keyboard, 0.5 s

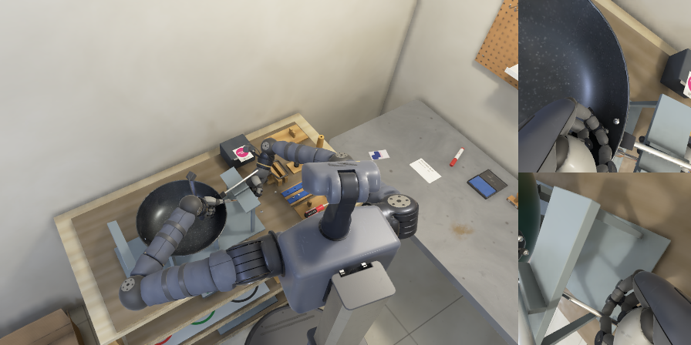R 5 1370 942, 7 25 -97, -61 78 16, 0, tips 17 41 106, 19 56 107, 7 45 63, -11 43 56, -22 42 51. L -113 1300 888, 77 48 42, 62 -72 -32, 0, tips 18 -37 105, 19 -54 108, 6 -44 66, -10 -42 59, -22 -41 53. Base. Camera 1478, 1 78 62, 100 -2 0

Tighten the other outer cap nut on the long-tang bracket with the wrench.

R> r1 s1 k1 L> k2 q1 l1 thumb -1 2 1 index -1 -1 0
